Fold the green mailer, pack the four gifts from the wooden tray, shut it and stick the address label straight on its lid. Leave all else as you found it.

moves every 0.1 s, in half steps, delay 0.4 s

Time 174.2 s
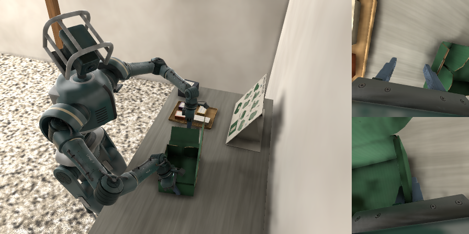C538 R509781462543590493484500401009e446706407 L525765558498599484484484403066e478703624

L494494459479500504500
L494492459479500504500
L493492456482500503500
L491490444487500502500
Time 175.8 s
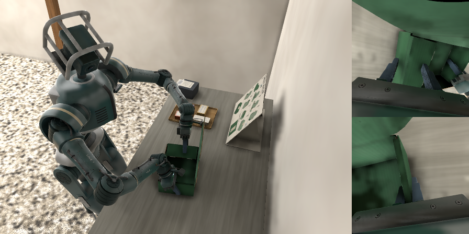C538 R509781462543590493484500401009e446706407 L518768517501593463485464408056e487713608

L501520505514498488500
L501520505514498488500
L501520505515498486500
L502518508515498486500
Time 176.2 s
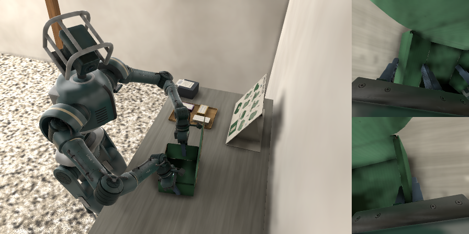C538 R509781462543590493484500401009e446706407 L518771517512596474484476404056e489714604

L502518508514500488500e506500485
L502520508514500488500
L502518508514500488500
L503512511
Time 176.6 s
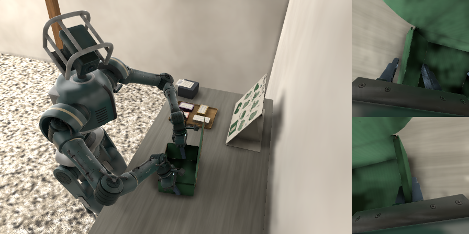C538 R509781462543590493484500401009e446706407 L518775519523596484484488402056e489715601

L503504511502500497460
L503502511501498498460
L501500505500500500460
L504500505502500501460
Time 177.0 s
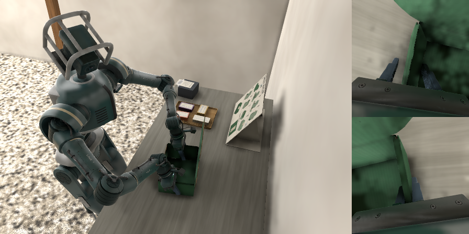C538 R509781462543590493484500401009e446706407 L518779520532595494484499401056e490716598

L506500506502498501461
hold
hold
hold
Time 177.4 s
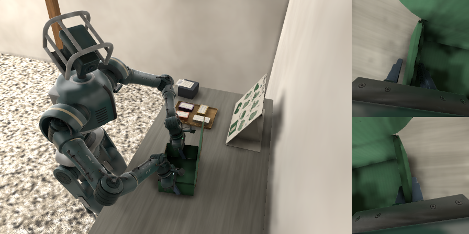C538 R509781463543590494485501401009e446706407 L518779521532594493483499401034e490716599

hold
hold
hold
hold
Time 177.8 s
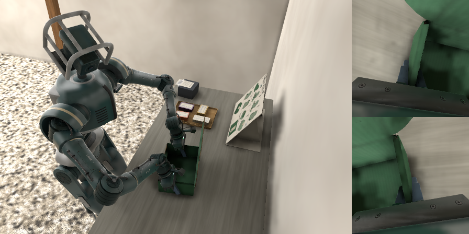C538 R509781463543590494484501401009e446706407 L518780522532595495485500401010e490716599

L499498497496502500500
hold
hold
hold
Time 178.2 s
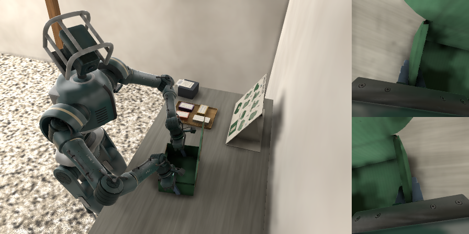C538 R509781463543590494484501401009e446706407 L519780522532595497485502401009e490716598

L501504498493502484508
L502510501491504472500
L503512499494504475500
L500520500498504487508
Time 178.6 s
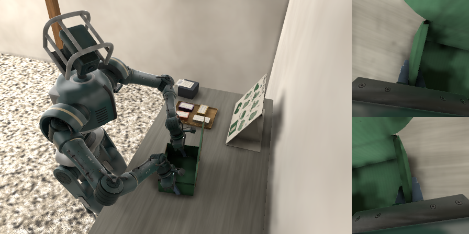C538 R509781463543590494484501401009e446706407 L519780522532595497485502401009e490716598

L499526502
L496530502
L496530502
hold
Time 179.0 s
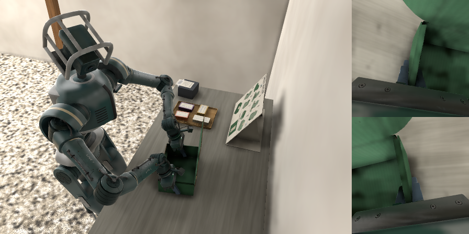C538 R509781463543590493485500401009e446706407 L519780522542590493484500401010e489717600

hold
R499516495499500495537 L495528501499502497536
hold
hold
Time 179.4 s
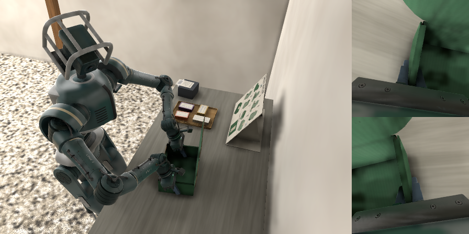C538 R509781463543590493485500401009e446706407 L520780522544590493484500401010e489718600

hold
hold
hold
hold
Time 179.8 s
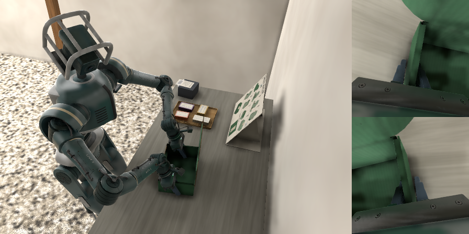C538 R509781463544590493485500401026e446706407 L519780522543590492484499401027e488718600

hold
R498520492494500499500 L497528510509500493500
R496524486486502501500 L498528515517500491500
R497526482478502501500 L499530518521500492500
R496530479476502502500e517506522 L499530521526500492500e507506476
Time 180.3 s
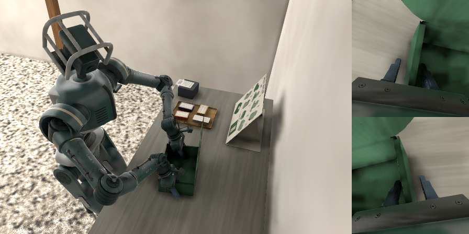C538 R509781463544590493484500401046e446706407 L519780522543590491483498401046e488718600

R497532482479502499500e514508520 L499530518521500492500
L499530513
hold
hold
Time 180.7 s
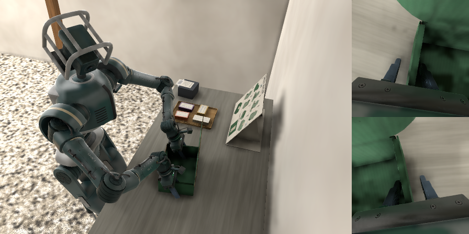C538 R509781461541589483484489402046e448706409 L520780523545590501483509402046e489718598

hold
hold
R495488497499502497500 L495490504499500495500
R491446504502502497500 L490450501492500498500
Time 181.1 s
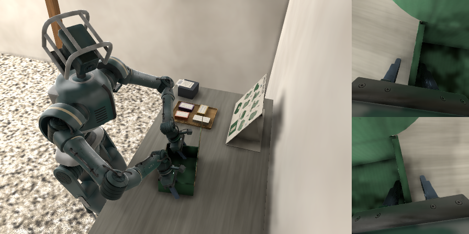C538 R509781460541589478484484403046e450705411 L520780524545589506483515403046e491717595

R482410510505500491500e489460475 L483416497486500496500
R464404509509500493500e482452468 L468410500483500497500
R457420486509500496500 L463416499484498500500
R453436458511500497500 L463424499487500502500e501470522
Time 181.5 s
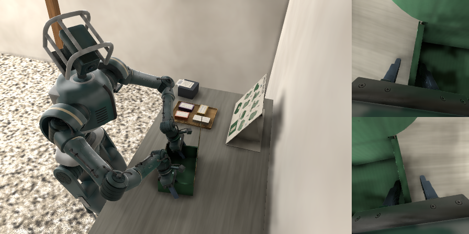C538 R508779460540589479483484403046e450705411 L519778524545589504483513402046e491717596

R457462431510500499500 L475454499
R464484411510500499500
R471496404510500499500 L500502500
R473500408507500500500
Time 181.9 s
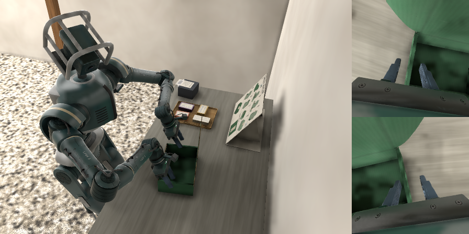C538 R500759459543589484483491402046e445696403 L512759524545589494483501401046e490711603

R484502444
R496502484
R501502498500500500500
hold
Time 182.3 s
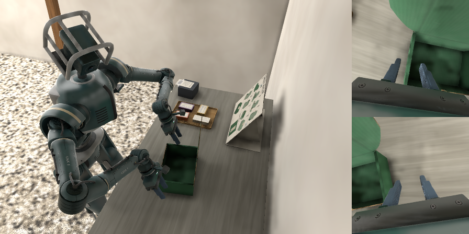C538 R492756439544589491483499402046e423692389 L510755524545589492483500401046e491708604

hold
hold
hold
L498500499
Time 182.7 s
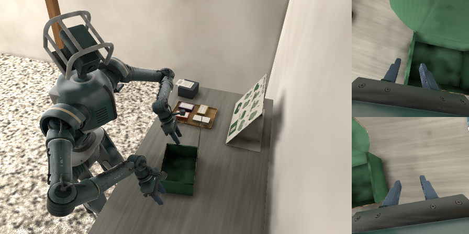C538 R491756434544589492483500401046e415691386 L510755524545589492483500401046e491708604

L497500501
hold
hold
hold
L504506544500500504500
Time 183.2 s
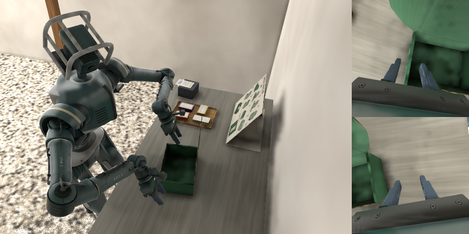C538 R491756434544589492483500401046e415691386 L510755524545589492483500401046e491708604

L507512590500500507500
L508514609502502513500
L509514607503504518527
L510512606504504521500
L510512606506502522500
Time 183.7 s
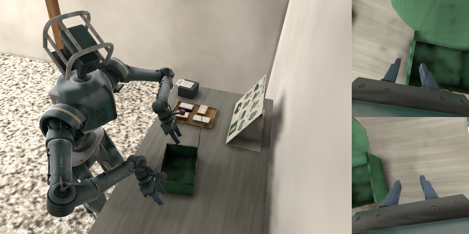C538 R491756434544589492483500401046e415691386 L510755528544590492483500401046e489708608

L509514607507502520500
L508512605505504519500
L509512607505504519500
L509514607505504519500
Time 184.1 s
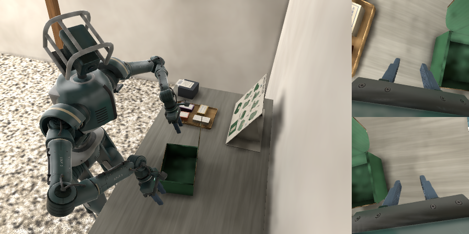C538 R491756434544589492483500401046e415691386 L512758552532595493481500402054e475700628

L510514606504504521500
L510512606505502519500
L508512605505502515500
L507512599504502509500
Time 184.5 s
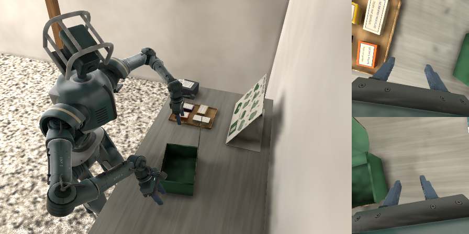C538 R491756434544589492483500401046e415691386 L514761575517599496478500402073e462693638

L506508561501502505500
L501502522
hold
hold
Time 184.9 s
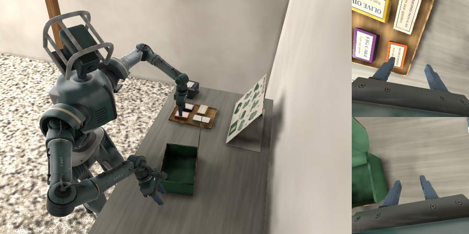C538 R491756434544589492483500401046e415691386 L516764599503600499476499403073e455689642

hold
hold
L501544498
L500582500
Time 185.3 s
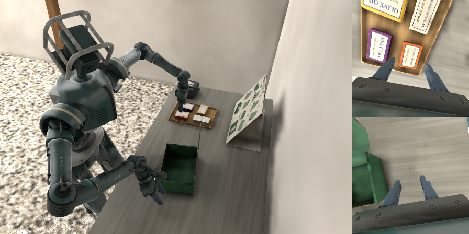C538 R491756434544589492483500401046e415691386 L516765606500600499475499403073e453688643

R502500501 L499580502
L500550500
L500526500
hold
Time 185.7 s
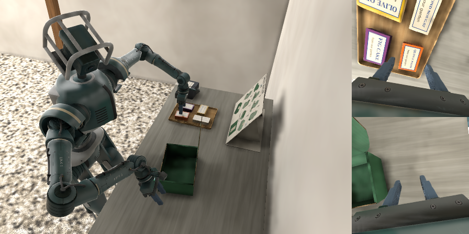C538 R491756434545589492483500401046e415691386 L516771606500600499475499403073e454689643

hold
L500498500500500500460
L500500500500500500460
L500500500500500500460
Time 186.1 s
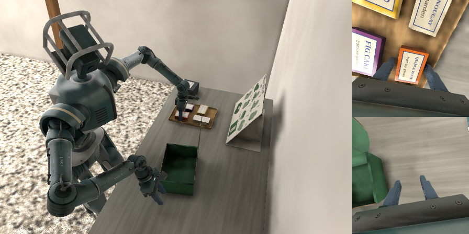C538 R491756434544589492483500401046e415691386 L516781606500600499475499403073e457693641

L500500500500500500460
L500500500500500500490
L500500500500500500490
L500500500500500500490
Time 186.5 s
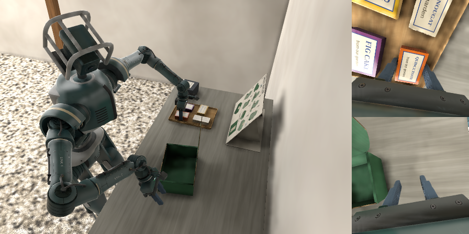C538 R491756434544589492483500401046e415691386 L516781606500600499475499403056e457693641

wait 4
L498454499
L500412493
L498408464500498500500
L497430433
L496458412502498501500e534506485
L494478399500496500500e546512476
